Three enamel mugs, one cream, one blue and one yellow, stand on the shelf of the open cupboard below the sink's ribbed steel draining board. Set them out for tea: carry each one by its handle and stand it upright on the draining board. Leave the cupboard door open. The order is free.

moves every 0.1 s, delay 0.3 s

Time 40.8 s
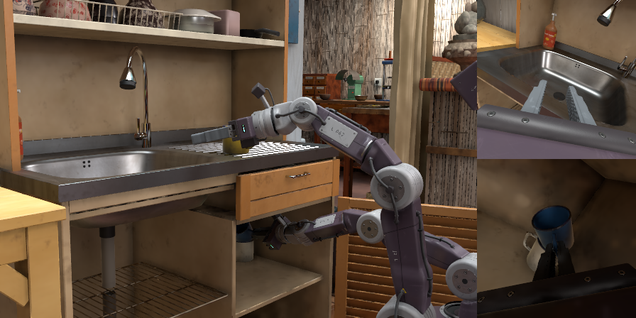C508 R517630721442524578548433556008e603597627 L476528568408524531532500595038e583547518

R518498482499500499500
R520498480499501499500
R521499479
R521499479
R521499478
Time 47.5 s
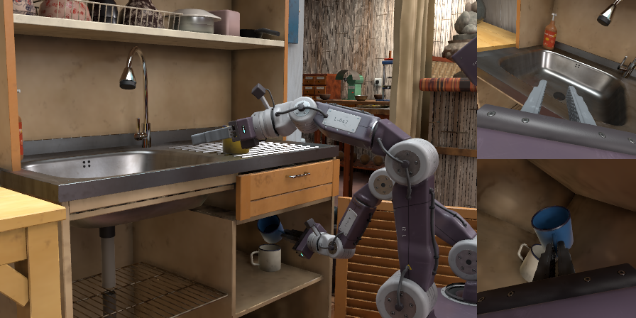C508 R542622691446509584557431544008e606562615 L476529568408524531532500595038e589533514

hold
hold
hold
R506498494495502503500
R513496487490505506500
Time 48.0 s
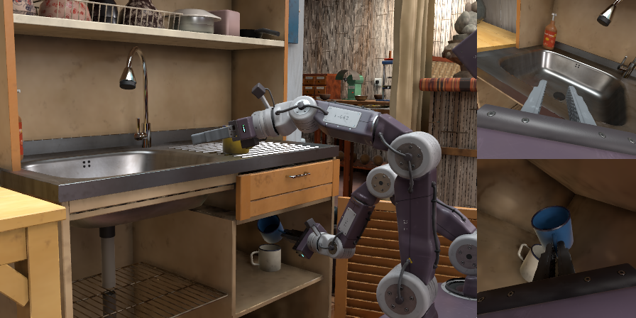C508 R542622691446509584557431544008e605562616 L476528568408524531532500595038e590530514

R523494476483508511500 L501499499
R532494467477512515500
R541491459473515518500
R545488454472518520500
R547484451474518520500
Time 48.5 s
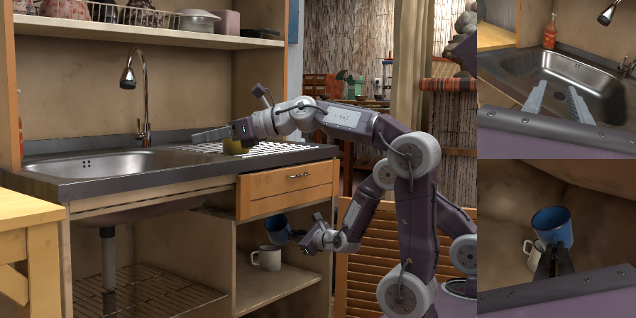C508 R549621684452519586568447550008e608555611 L476528568408524531532500595038e590530514

R547480452478517517500
R545472455485514511500
R543464460491511506500
R538455467496510503500
R532446474499510501500
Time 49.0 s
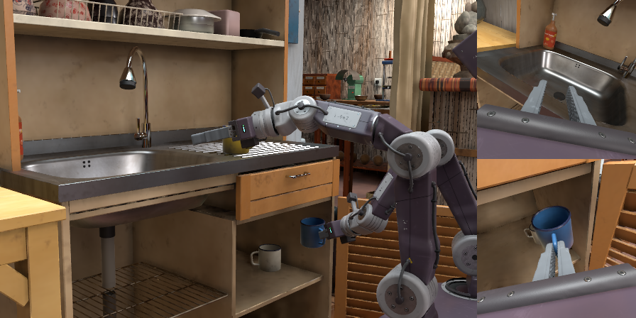C508 R572613659467543584592495539008e629535591 L476528568408524531532500595038e590530514

R522439480500509499500
R514435485500507499500
R508432489500505500500
R503431491
R497430493501499500500
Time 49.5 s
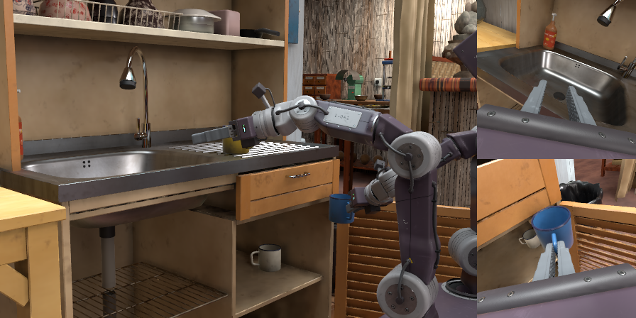C508 R588586643479547586597500523008e660530581 L476528568408524531532500595038e590530514

R492430494501496500500
R486432496502493500500
R479435499502491500500
R469444502502489501500
R460454505502486501500
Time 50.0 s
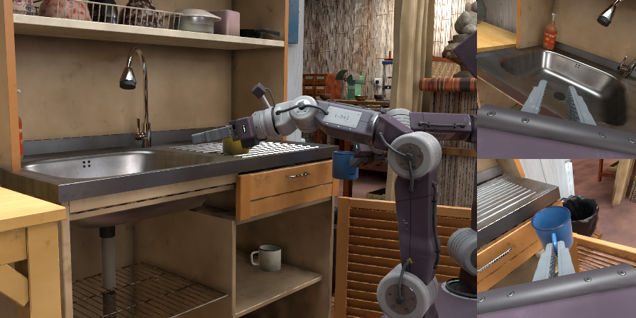C508 R587550639478549585597500524008e664531582 L476528568408524531532500595038e590530514

R448466510502483501500
R438476514502481501500
R431488516502479501500
R431498516502478501500
R440507515502480502500
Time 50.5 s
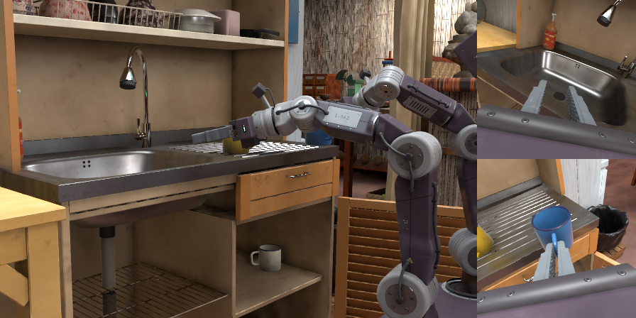C508 R566527641458549577588500548008e648530582 L476528568408524531532500595038e590530514

R453512513502483502500
R470512508502488501500
R485510504501493501500
R495507501
R499504501
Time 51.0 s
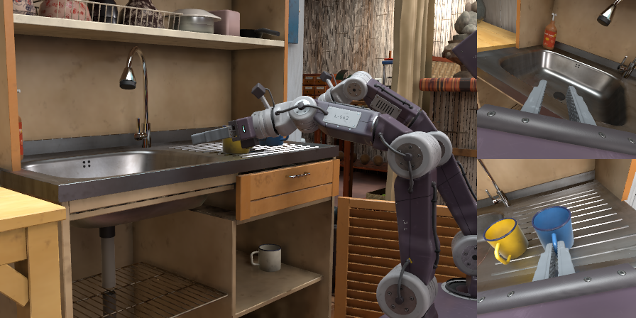C508 R536530649435548558567500575008e628536591 L476528568408524531532500595038e590530514

hold
R501500500500500500530
R501500500
hold
hold
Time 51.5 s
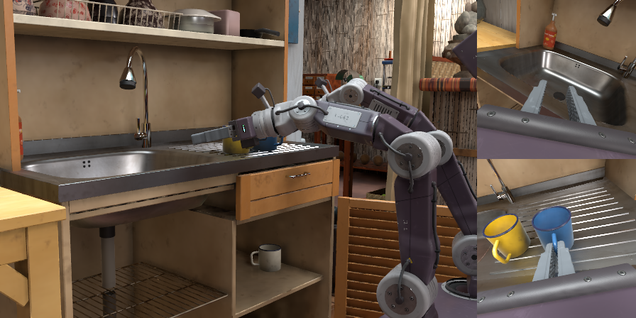C508 R533533650432547556564500577008e629535592 L476528568408524531532500595038e590530514

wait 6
R507495495
R514491490
R519488486
R521489485500501500500
R526493485501504499500
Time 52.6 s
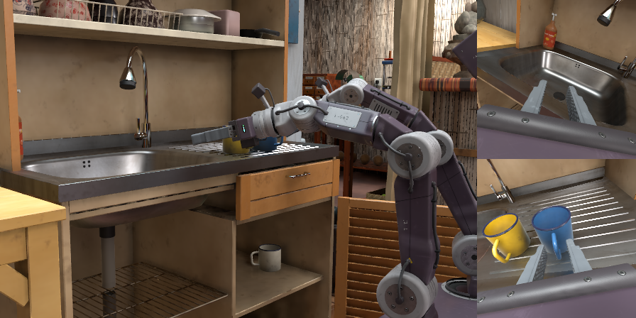C508 R534532649432547556564500577038e630535591 L476529568408524531532500595038e590530514

R531499486502508498484
R533511490504512497500
R532523495507514496500
R529532500512514495500
R525536503516513495500
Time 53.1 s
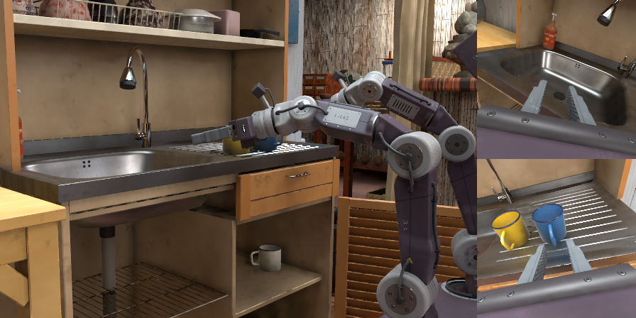C508 R546528641436547561568498573038e641531585 L476528568408524531532500595038e590530514

R521539504519511495500
R517541505521507495500
R512543505522502495500
R508547505522498495500
R501554506520494494500
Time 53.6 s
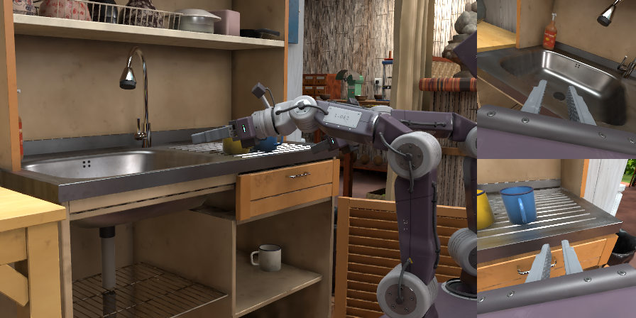C508 R561545641456533584582477552022e654530582 L476528568408524531532500595038e590530514

R494562508515491494500
R487567511505490495500
R482568515497492497500
R477565521491496500500
R473562526487500502500
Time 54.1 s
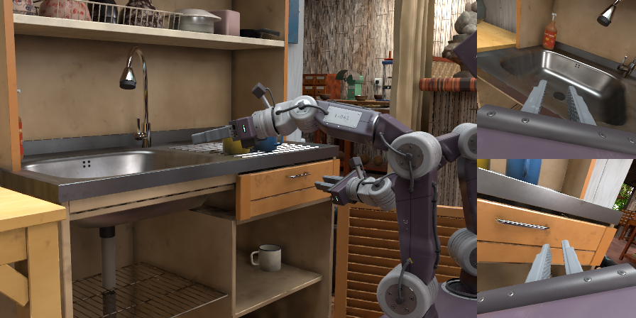C508 R563572644452504588576451543022e646530582 L476528568408524531532500595038e590530514

R470557530486504504500
R467553534486506506500
R465549537488508507500
R464547538490508508500
R463545538491507508500
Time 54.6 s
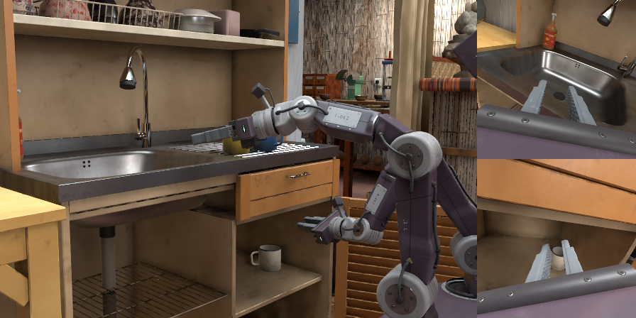C508 R551606656448516584574459553022e618541591 L476528568408524531532500595038e590530514

R463542539492507509500
R465537536494505509500
R468532531496503509500
R476523523497501507500
R484514515498500505500
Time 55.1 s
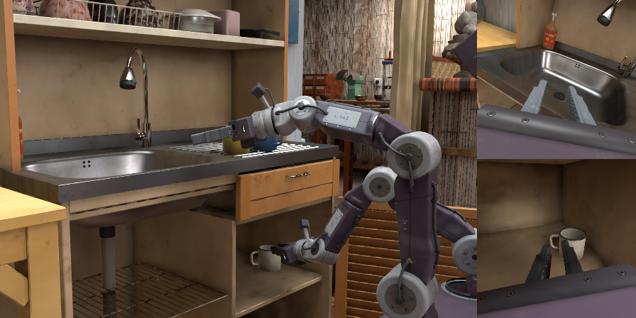C508 R532632677458524587586480547022e597565603 L476528568408524531532500595038e590530514

R492505508
hold
hold
hold
hold
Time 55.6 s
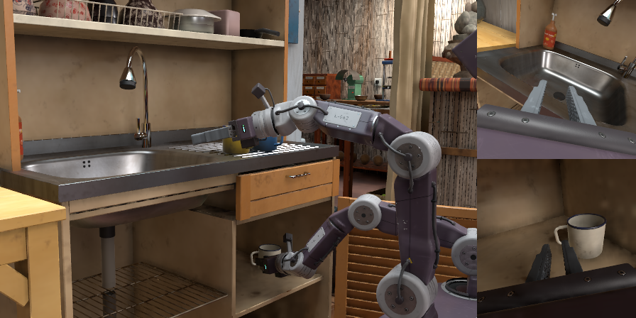C508 R522644688459525588589490544022e591583610 L476528568408524531532500595038e590530514

hold
R499498500
hold
R500498500
hold
hold
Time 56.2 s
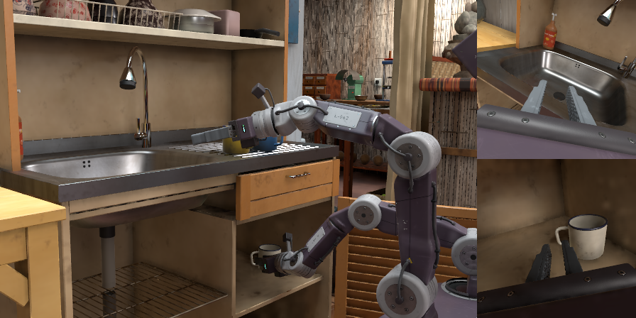C508 R521644688458524588589491545022e591583610 L476528568408524531532500595038e590530514

hold
R496502509
R492505518
R490508524
R489508525
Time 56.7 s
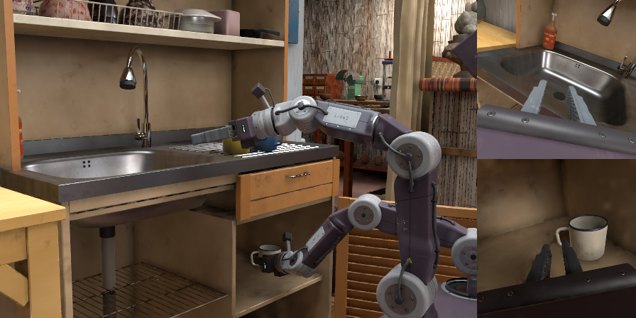C508 R521644688458524588589491545022e591583610 L476528568408524531532500595038e590530514

R489507524
R490505521
R492503516
R494502512
R496501508
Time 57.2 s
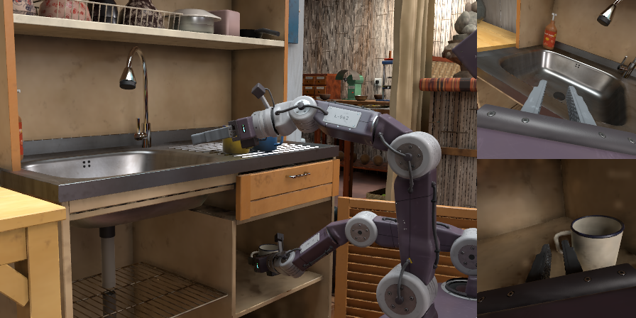C508 R515648701459525588589491545022e591596615 L476528568408524531532500595038e590530514

R498500505
R499499503
hold
hold
R500499500500499500478
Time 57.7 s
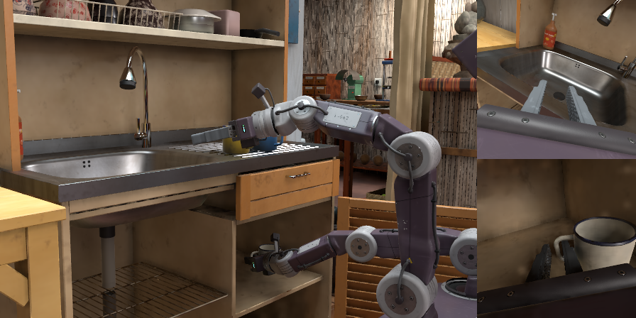C508 R513650706458524588589491545022e592608617 L476528568408524531532500595038e590530514

hold
hold
hold
R501499499
R501495499
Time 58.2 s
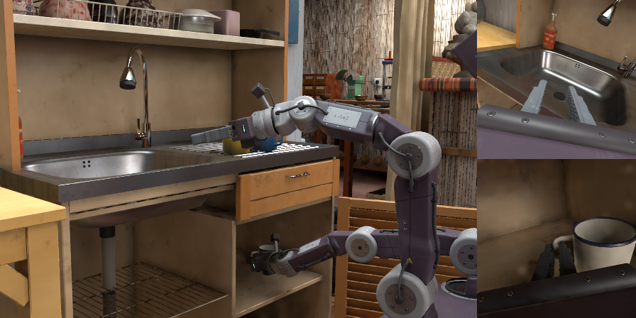C508 R512649706458524587588491546007e592608617 L476528568408524531532500595038e590530514

R501490500500501501500
R500486500
R500487500
R501491500
hold
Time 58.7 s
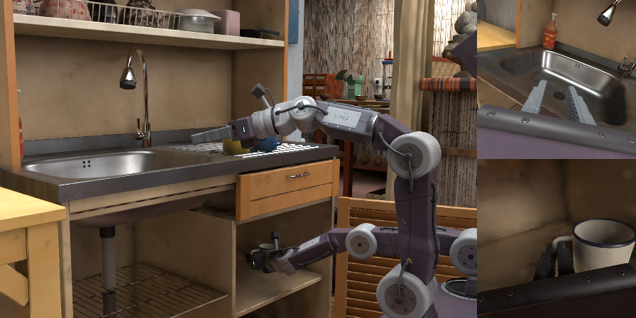C508 R513647706458524587589491545007e592606617 L476529568408524531532500595038e590530514

hold
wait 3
R501499499
hold
hold
R501499500
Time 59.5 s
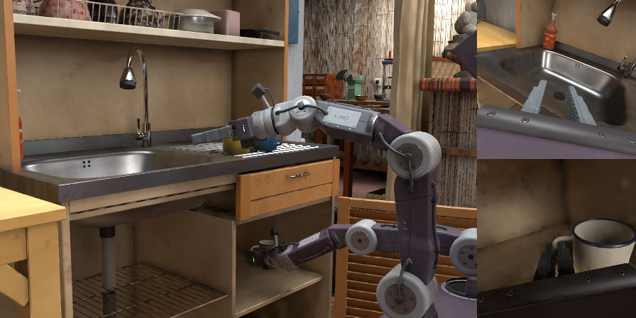C508 R513645706458524588589491545007e592603617 L476528568408524531532500595038e590530514

hold
R501499499
R504497497500501499500
R508495493501503499500
R515491487501505499500
R522488481501507498500
R528484476500507498500
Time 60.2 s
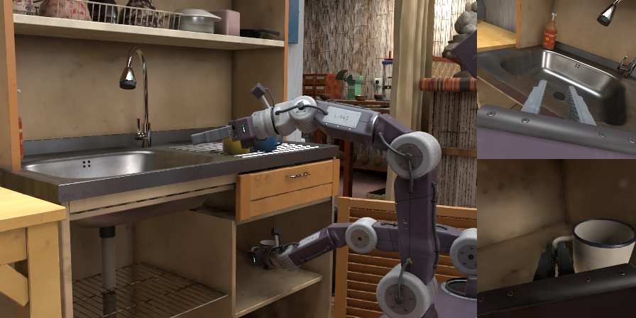C508 R514644705459524588589490544007e592601617 L476528568408524531532500595038e590530514

R532481472500507499500
R536478469500505500500
R538476466500503500500
R540472465
R542468464
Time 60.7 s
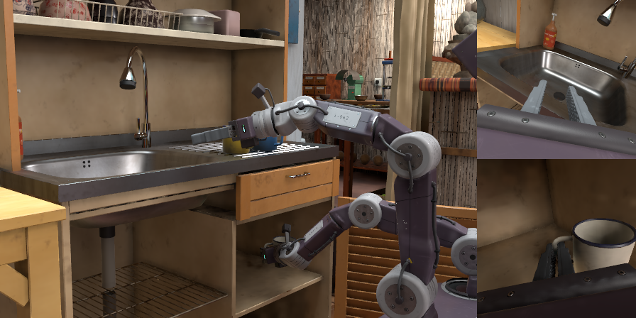C508 R526637693468524592593489535007e592582611 L476528568408524531532500595038e590530514

R543464463
R544460465500500500500
R544456468
R543452471500502499500
R540448475500504499500
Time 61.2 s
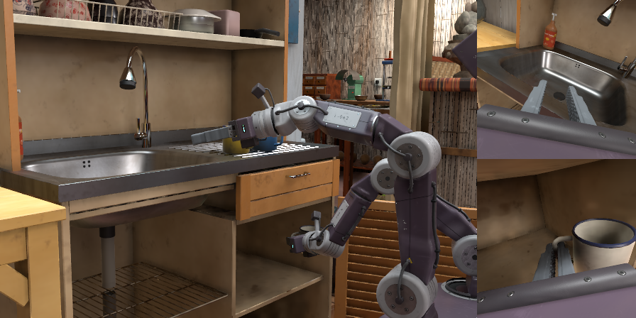C508 R547621673469524592593489535007e602556600 L476528568408524531532500595038e590530514

R536443480500504500500
R530438486500504500500
R524434491501505500500
R516432496
R509430500
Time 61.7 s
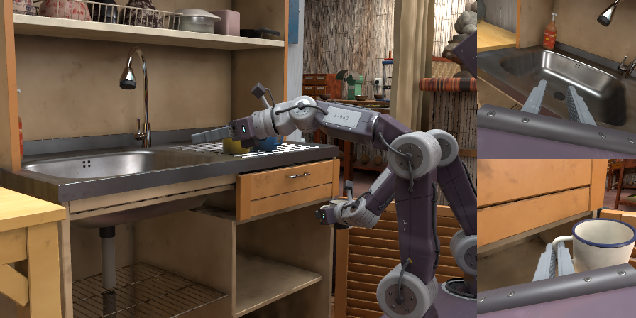C508 R568594659471524593594489532007e629535587 L476528568408524531532500595038e590530514

R503429503500500500500
R497430505500497500500
R487432508501493500500
R479436511502490500500
R469447515502487500500
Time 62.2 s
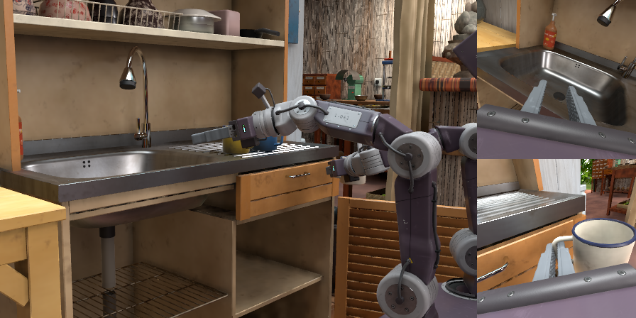C508 R573558658474525593595489529007e651530582 L476528568408524531532500595038e590530514

R459460518501483500500
R449475522501480500500
R443487524502478501500
R448499523502480501500
R459507519502484501500
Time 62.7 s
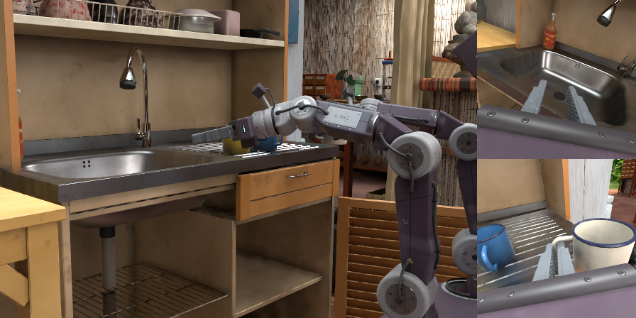C508 R557531666454526585586489550007e647530584 L476528568408524531532500595038e590530514

R473511513501489501500
R484513509501493501500
R492512504500496500500
R497511501500498500500
R499506500
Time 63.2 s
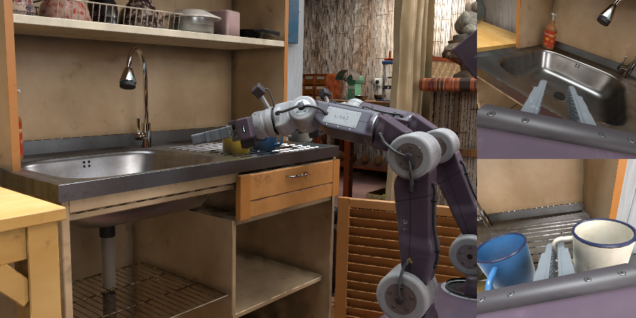C508 R536532676431524569568489572007e633534595 L476528568408524531532500595038e590530514

R500502500500500500517
hold
hold
hold
hold
